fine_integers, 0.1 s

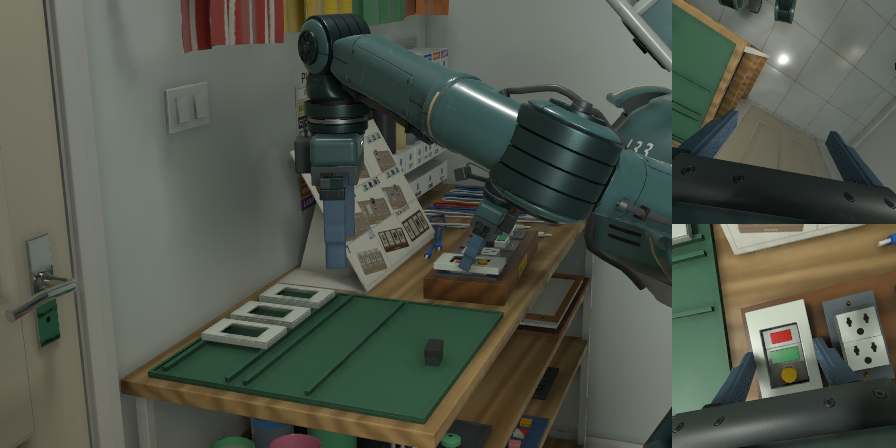R 287 -491 891, 39 -10 -91, -27 -96 -1, 71. L 462 207 1122, 0 0 -100, 0 100 0, 110. Base. Camera 373 1166 1396, 9 -96 -26, -100 -9 -3
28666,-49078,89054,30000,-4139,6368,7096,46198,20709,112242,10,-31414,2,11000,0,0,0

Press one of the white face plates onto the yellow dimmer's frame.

28590,-49135,88753,29915,-3955,6368,6146,46193,20707,112245,9,-31415,2,11000,-11,2,-1
